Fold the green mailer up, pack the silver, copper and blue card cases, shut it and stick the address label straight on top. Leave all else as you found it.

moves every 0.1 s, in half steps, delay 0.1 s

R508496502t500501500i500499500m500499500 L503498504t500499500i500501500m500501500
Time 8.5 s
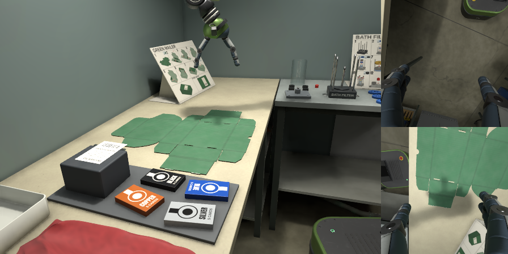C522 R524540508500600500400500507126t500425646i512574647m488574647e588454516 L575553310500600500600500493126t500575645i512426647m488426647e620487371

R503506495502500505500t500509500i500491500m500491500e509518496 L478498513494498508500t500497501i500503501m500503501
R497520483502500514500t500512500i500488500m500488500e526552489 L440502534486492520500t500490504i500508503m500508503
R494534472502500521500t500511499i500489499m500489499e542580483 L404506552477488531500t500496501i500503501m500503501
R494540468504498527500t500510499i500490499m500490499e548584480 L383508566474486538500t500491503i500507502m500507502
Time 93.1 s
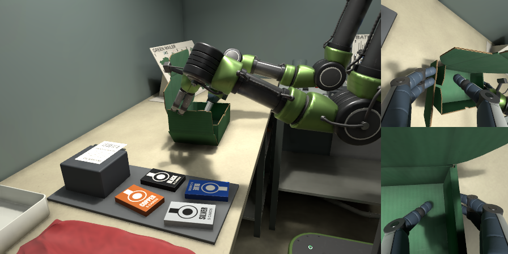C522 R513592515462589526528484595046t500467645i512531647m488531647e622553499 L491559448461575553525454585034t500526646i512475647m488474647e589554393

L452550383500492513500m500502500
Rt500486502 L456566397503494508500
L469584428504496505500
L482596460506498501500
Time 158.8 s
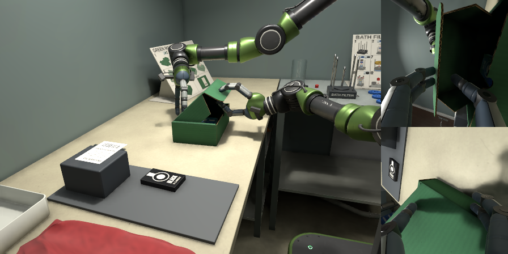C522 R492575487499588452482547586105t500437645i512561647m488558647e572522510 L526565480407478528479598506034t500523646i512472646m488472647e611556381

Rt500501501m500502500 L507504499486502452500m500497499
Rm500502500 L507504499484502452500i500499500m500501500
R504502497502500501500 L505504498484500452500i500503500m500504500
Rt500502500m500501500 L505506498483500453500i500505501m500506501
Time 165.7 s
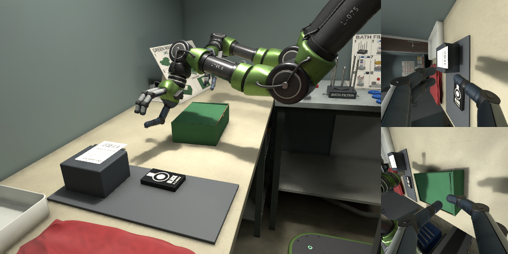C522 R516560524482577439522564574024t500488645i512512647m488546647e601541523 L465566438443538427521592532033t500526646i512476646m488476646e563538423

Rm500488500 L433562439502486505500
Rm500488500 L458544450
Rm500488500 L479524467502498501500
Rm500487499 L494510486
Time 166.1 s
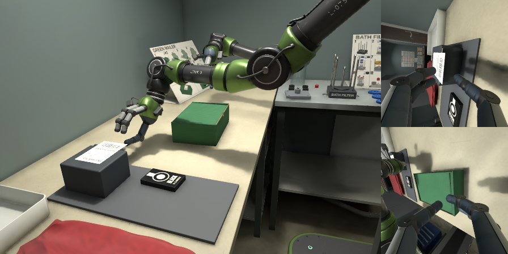C522 R516560524482577439522564574017t500488645i512511647m488532647e601541523 L452576429451536421513593534033t500526646i512476646m488476646e552530423

Rm500487499
Rm500487500
Rt500504499i500497499m500499499
Rt500509496i500493497m500497498
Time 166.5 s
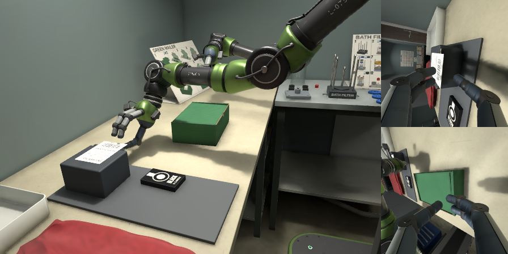C522 R516560524482577439522564574010t500488645i512511647m488517647e601541523 L451577428451537421513593535033t500526646i512476646m488476646e551530423

Rt500501500i500499500m500499500
Rt500503499i500497499m500494499
Rt500506497i500495498m500491498 L502496496
Rt500495502i500503501m500497501
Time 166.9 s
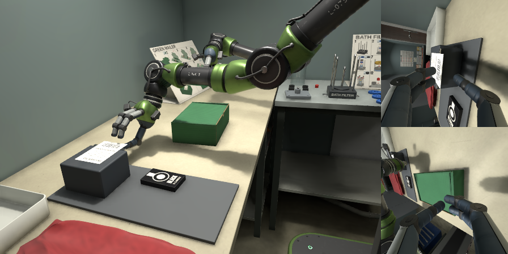C522 R516560524482577439522564574002t500492644i512508645m488514646e601541523 L451578428451537421513593535033t500526646i512476646m488476646e551530423

Ri500505502
Rt500493503
hold
hold
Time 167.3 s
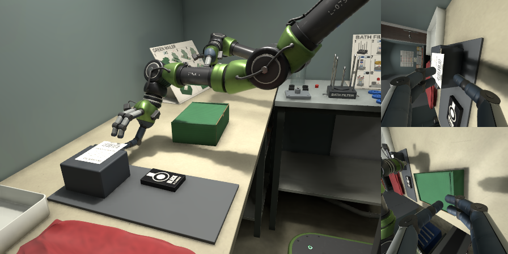C522 R516560524482577439522564574005t500488645i512510646m488511647e601541523 L451577428451537421513593535033t500526646i512476646m488476646e551530423

L495498488t500495500i500505500m500504500
L489498478500502500500
L482498469t500495500i500505500m500504500
L481498468t500495500i500505500m500504500
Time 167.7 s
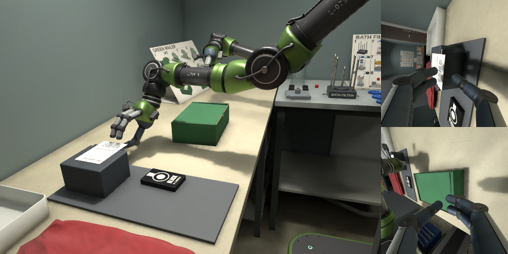C522 R516560524482577439522564574006t500488646i512511647m488511647e601541523 L450577426451537421513593535025t500522646i512480646m488479646e551530422

L486498475t500495500i500505500m500504500
L492496485t500495500i500505500m500504500
L499494493t500495500i500505500m500504500
Lt500495500i500505500m500504500
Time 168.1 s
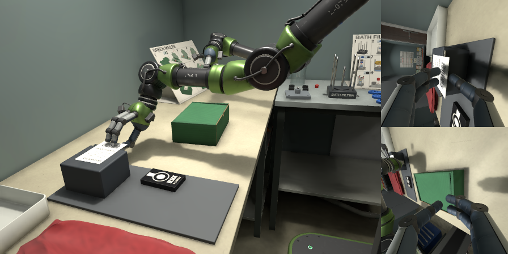C522 R516560524482577439522564574006t500488646i512511647m488511647e601541523 L448577422450537421514593535014t500516646i512485647m488483646e550530420

L504494497t500495500i500505500m500504500
L501494498t500495500i500505500m500505500
Lt500495500i500505500m500505500
L501496498t500495500i500505500m500505500
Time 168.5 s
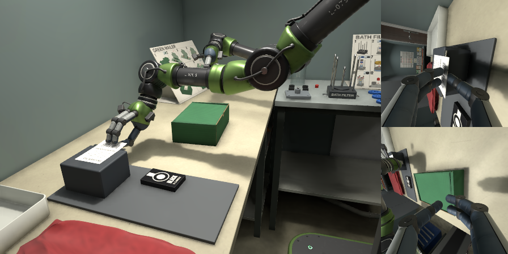C522 R516560524482577439522564574006t500488646i512511647m488511647e601541523 L448576422450537421514593535003t500510646i512491647m488488646e550530420

Lt500496500i500505500m500505500
L504494497i500501500m500505500
L504478497t500496498i500503498m500502499
L504454497t500493496i500505497m500503498
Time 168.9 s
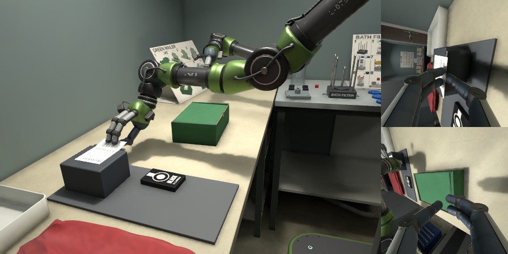C522 R516560524482577439522564574006t500488646i512511647m488511647e601541523 L448576422450537421514593535000t500508647i512492648m488492647e550530420

L503422499t500490495i500508496m500505497
L507398504500502500500m500506497
L525396517502512501500
L546412533504526502500
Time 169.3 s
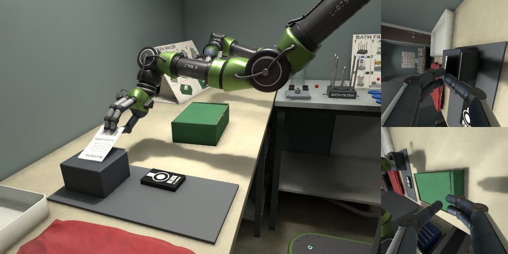C522 R516560524482577439522564574006t500488646i512511647m488511647e601541523 L448565422450537422514593535000t500506645i512493646m488492646e551531420

L571446550506538501500
L586474560505546503500
L595494569504550502500
L597504570504552502500
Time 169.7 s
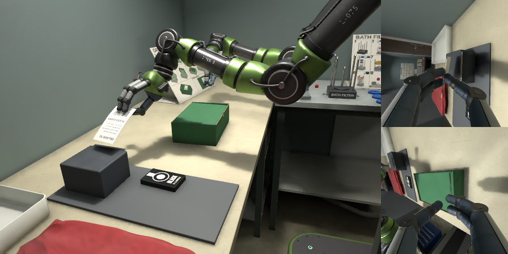C522 R516560524482577439522564574006t500488646i512511647m488511647e601541523 L458556431435539435520592534000t500506645i512493646m488492646e561538418

L598506572501552503500
L600506573501554503500
L599504575500554504500
L599502575500554504500
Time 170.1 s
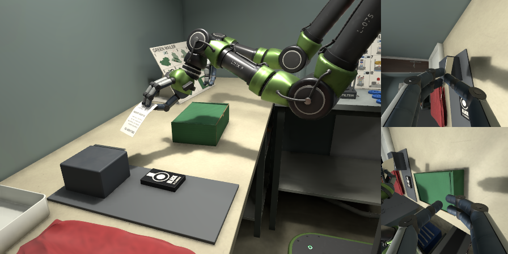C522 R516560524482577439522564574006t500488646i512511647m488511647e601541523 L472557444419538456528592528000t500506645i512493646m488492646e576547414

L599502575500554504500
L597502574500552504500
L596500576500552504500
L596500576499554506500
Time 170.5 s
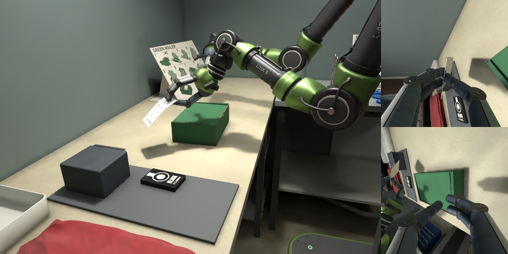C522 R516560524482577439522564574006t500488646i512511647m488511647e601541523 L487558457409536482533593519000t500506645i512493646m488492646e589552408

L596500576498554508500
L598500577498554508500
L598502577498552508500
L595504578498552508500
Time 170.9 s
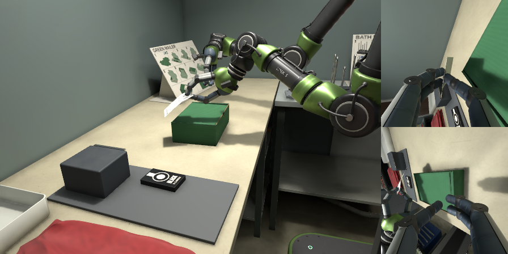C522 R516560524482577439522564574006t500488646i512511647m488511647e601541523 L502558470406533508533594508000t500506645i512493646m488492646e598555402

L593510577497552510500
L590520575495552509500
L577534564494544499500
L560548549491536487500
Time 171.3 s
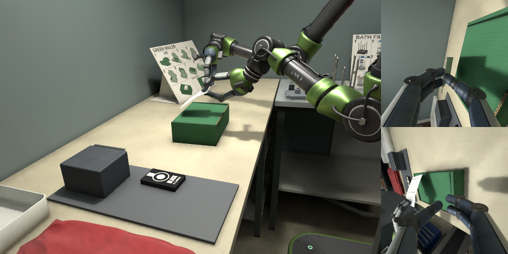C522 R516560524482577439522564574006t500488646i512511647m488511647e601541523 L516560483410529533530595497000t500506645i512493646m488492646e604556397

L539560529489522469500
L522562514486512461500t500493497m500507497
L512546504490504468500
hold
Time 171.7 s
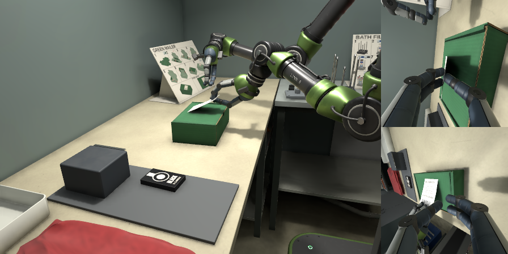C522 R516560524482577439522564574006t500488646i512511647m488511647e601541523 L522569489420544542542590488000t500506645i512493646m488492646e603556397

hold
L502502496
hold
hold
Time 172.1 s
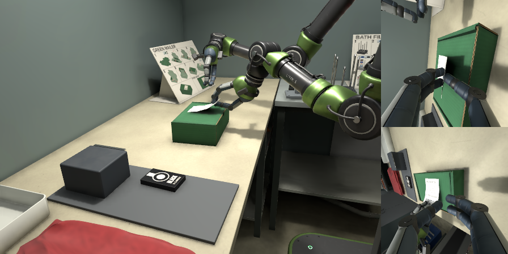C522 R516560524482577439522564574006t500488646i512511647m488511647e601541523 L523571489423549541548587486000t500506645i512493646m488492646e602555399

hold
hold
hold
L501500498
hold
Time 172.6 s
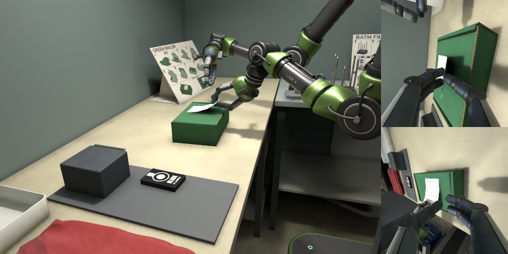C522 R516560524482577439522564574006t500488646i512511647m488511647e601541523 L522571489423549541548587486000t500506645i512493646m488492646e602555399

hold
hold
R491506461 L496498500
R478516424 L493500501503500499500
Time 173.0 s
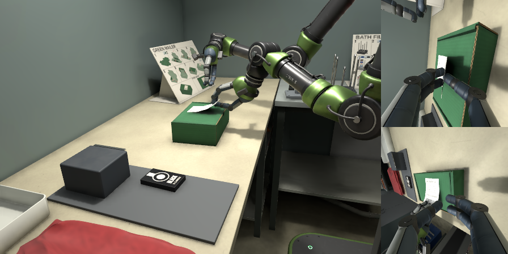C522 R516560524482577439522564574006t500488646i512511647m488511647e601541523 L522572489423549541548587486000t500506645i512493646m488492646e602555399

R468524391 L491508500
R464526378 L494518499
R463526375 L496518498
R467530380
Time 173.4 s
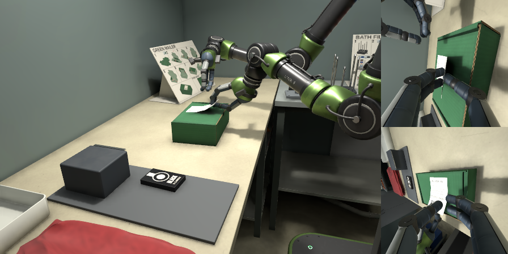C522 R512563511482577439522564574006t500488646i512511647m488511647e602543517 L521573489423549541548587487000t500506645i512493646m488492646e602555399

R478542403
R489554429
R496558460
R499550479
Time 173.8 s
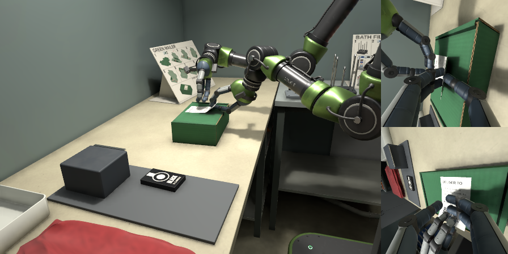C522 R508569495482577439522564574006t500488646i512511647m488511647e602545511 L521574489423549541548587487000t500506645i512493646m488492646e602555399

R502534492
hold
hold
Rm500503501
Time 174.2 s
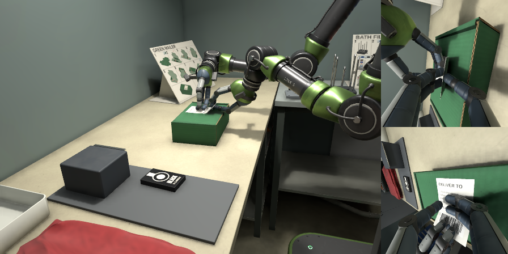C522 R508575492482577439522564574004t500488646i512509646m488509646e603546510 L521574489423549541548587487000t500506645i512493647m488493646e602555399

Ri500503501m500504501
Ri500504501m500505502
R503506499 Lt500494497i500505498m500505498
R508506515m500506502 L501494498t500498499i500502499m500502499
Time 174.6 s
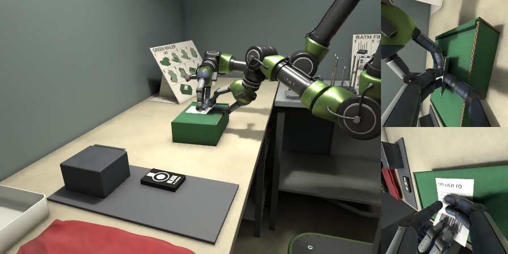C522 R508575492481577439522563574004t500488646i512509646m488508646e603546510 L521574489423549541549586487000t500506645i512493647m488493646e602555399

R510506532i500505502m500506502 L500492500t500501500i500499500m500499500
R501506543i500506502m500507502 L500490500t500502500i500498500m500498500
R484504539i500507502m500508502 L500488500t500503500i500496500m500496500
R471504517i500509503 Lt500503499i500495500m500495500
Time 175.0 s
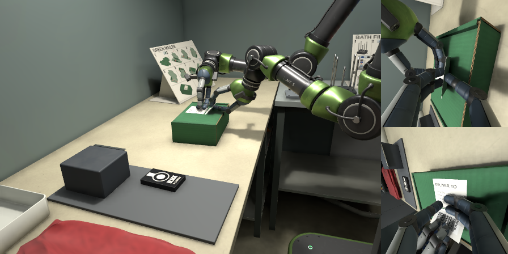C522 R508575495482577439522564574003t500488646i512507645m488508646e603545511 L520574489423549541548587487000t500509646i512492647m488492646e601555400

R466506492m500509502 Lt500506498i500494500m500495500
R470506467i500509503 Li500496500
R476508450i500509502 Lt500503498
R487508442m500507502 Lt500501499m500499501
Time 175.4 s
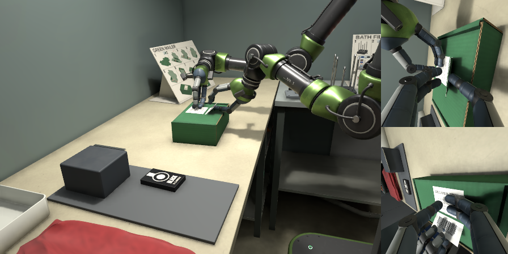C522 R504575497481577439522563574005t500488646i512510646m488511646e598543512 L520573489423549541548587487013t500517646i512486647m488487646e601555400

R499510441i500508502
R518510455
R536510473
R542510501 Lt500499500
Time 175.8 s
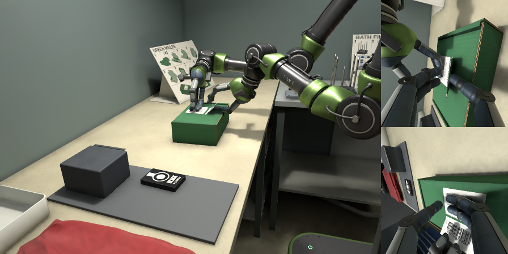C522 R502575489481578440522563574007t500488646i512511646m488512646e599544509 L520573489423549541548587487014t500517645i512486647m488486647e601555400

R540510523
R528514528m500506503 Lt500499501
R519518521i500508503 L504500497
L514500494
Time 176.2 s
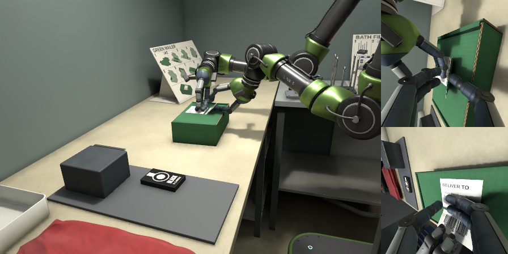C522 R507575490481577439521564574005t500488646i512510646m488511646e603546509 L520573489423549542548587487014t500517645i512486647m488486647e601555400

R506516505 L525498490t500499500
Ri500512504m500510503 L536498487
Ri500514504m500511503 L546498485
Ri500515504m500513503 L554498483t500497498
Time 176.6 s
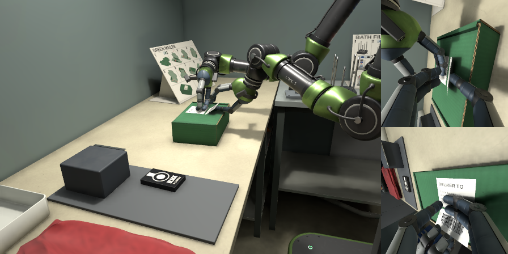C522 R508576492481577439522563574002t500488646i512506645m488507646e604546509 L522573488423548541548587488015t500518647i512486647m488486647e602556399

Ri500516504 L554498483t500496498
Ri500517504m500514503 L543498486t500496497
Ri500518505m500515504
Lt500496497
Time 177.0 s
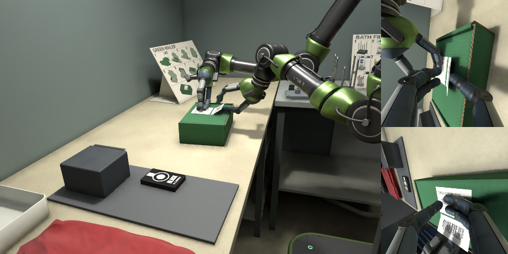C522 R509576492481578440522563574002t500488646i512507646m488508646e604546509 L528573487423548541548587487014t500517647i512486647m488486647e605556395

Ri500519505m500515504 Lt500495497
Rm500516504 Lt500497498
Ri500520504 L501498498t500501501
R503516499m500516503 L498498495t500507501i500496500m500495500
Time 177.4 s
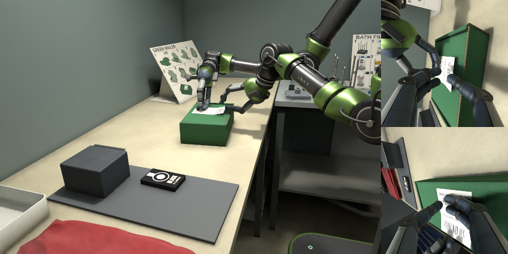C522 R508575492481577440522563574004t500488646i512509646m488509646e603546509 L531572486423548541548587487010t500513644i512486647m488486647e606556394

R505512498499496497500i500520504 L495486466t500515501i500487500m500487500
R513508496499492497500 L494474432m500487500
R531508491498490499500i500520504m500516504 L495464405i500491500
R550508485i500519504 L495458392
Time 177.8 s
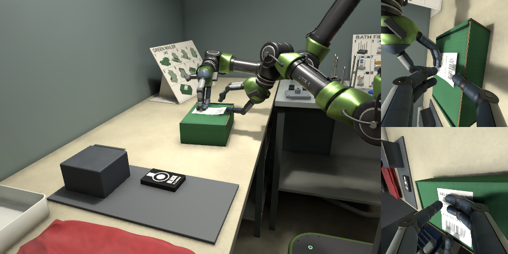C522 R508575492482577439521563575006t500488646i512511646m488511646e603546509 L530571482423549542548587487032t500525645i512476647m488476647e607556391

R567510483m500513504 L497454388
R574512479 L497454386
R575512480i500515504m500511503 L496454385
R572512483i500514504m500510503 L496458390
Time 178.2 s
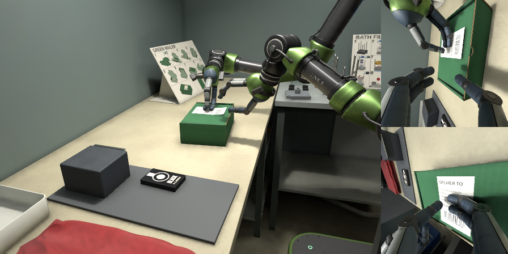C522 R516574490483577439518564575009t500488646i512514647m488514647e609549507 L530564465423549542548587487039t500528645i512473647m488472647e614556382

R563512505i500513504m500509503 L496468419
R546512528i500512504m500508503
R510512541i500511504m500507503
R475510536
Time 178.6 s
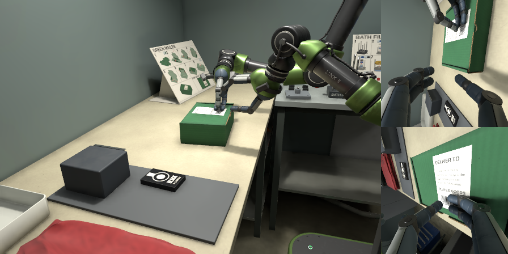C522 R525575490483577438518564575009t500488646i512514647m488514647e617552505 L529559451423549542548587487039t500528645i512472647m488472647e621554378

R456508507499500497500i500513504m500508503
R454508472i500513504
R467508442m500508502
R484510427
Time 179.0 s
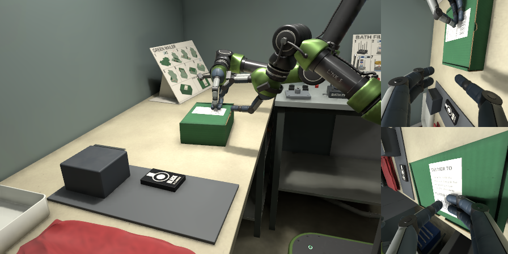C522 R521575493484577438518564574008t500488646i512512647m488513648e612550508 L529559450423549542548587487039t500528645i512472647m488472647e622554378

R517510432i500512503m500507502
R543510446i500511503
R547510466m500505502
R536510482i500510503m500505501
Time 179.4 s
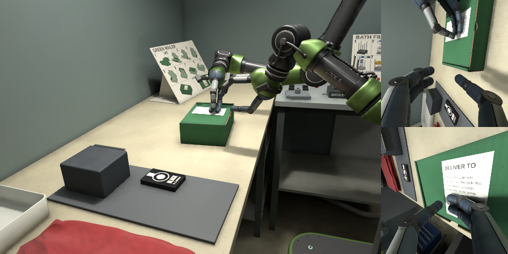C522 R520575483484577439518564575008t500488646i512513647m488514648e614551504 L529559450423549541548587487039t500528645i512472647m488472647e621554378

hold
Rm500504501
Ri500510502
Ri500510502m500504501
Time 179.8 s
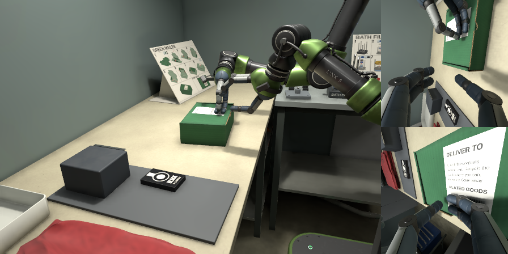C522 R524575481483577438518564575008t500488646i512512647m488513647e618552503 L529559450423549541548587487039t500528645i512472647m488472647e621554378

Rm500504501
Ri500509503m500503501
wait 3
R508468506501500503500t500491500i500518502m500512501
R511434517501500507500t500483500i500529501m500522500
R521420542505500521500i500530499m500522499
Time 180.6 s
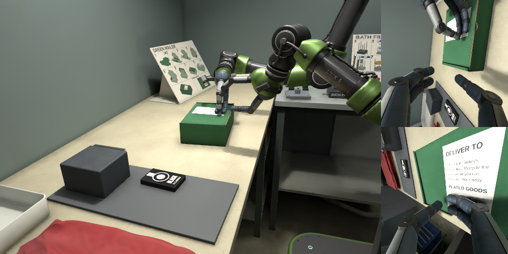C522 R525575481484577438518564575011t500486646i512514647m488515647e619552503 L529559450423549541548587487039t500528645i512472647m488472647e622554378

R530430565507500530500i500509498m500508499
R537450582509500539500i500494499m500499500
R538462589511500544500i500490500m500495500
R539466592512500547500i500492500
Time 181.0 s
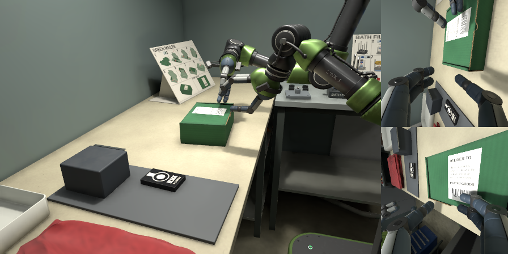C522 R528564490473576441510563577045t500471646i512536647m488531647e622553504 L529559450423549542548587487039t500528645i512472647m488472647e622554378

R538470593512500547500
R539470592513500545500
R539472592511500544500
R539470592513500545500
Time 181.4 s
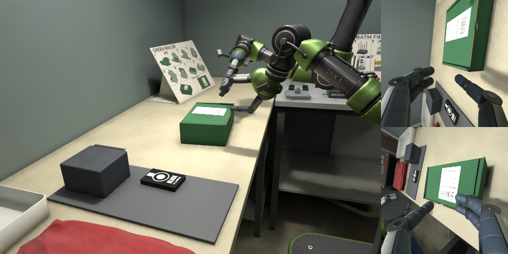C522 R533559505455570445494559580040t500471646i512528647m488528647e627554505 L529559450423549541548587487039t500528645i512472647m488472647e622554378

R536472588511500544500
R528480564509500531500
R518488536
hold
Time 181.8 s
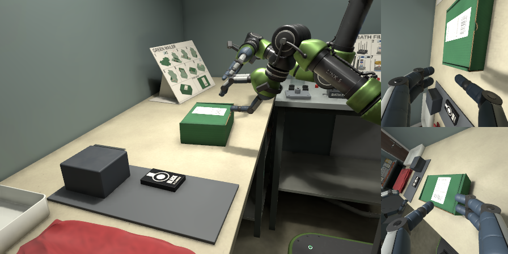C522 R537554519439560449481552583040t500471646i512528647m488528647e630554507 L529559450423549541548587487039t500528645i512472647m488472647e622554378

R504498502501500503500
hold
hold
hold
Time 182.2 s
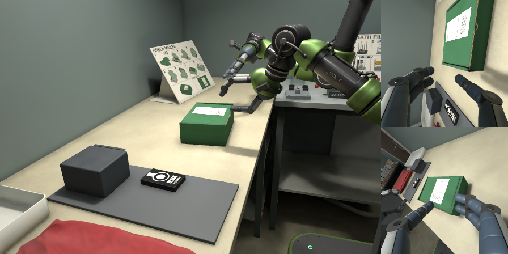C522 R538554520437559449480551584040t500471646i512528647m488528647e630554507 L529559450423549541548587487039t500528645i512472647m488472647e621554378

hold
hold
hold
hold
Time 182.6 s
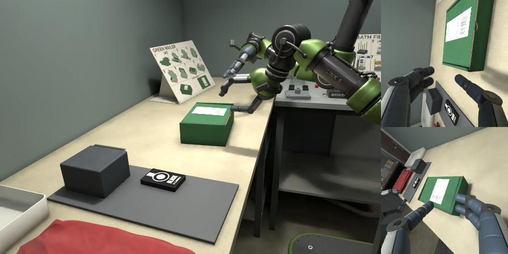C522 R538554520437559449480551584040t500471646i512528647m488528647e630554507 L529559450423549541548587487039t500528645i512472647m488472647e622554378

hold
hold
hold
hold
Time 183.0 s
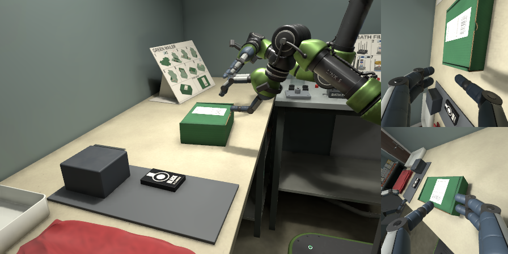C522 R538554520437559449480551584040t500471646i512528647m488528647e630554507 L529559450423549541548587487039t500528645i512472647m488472647e622554378

done
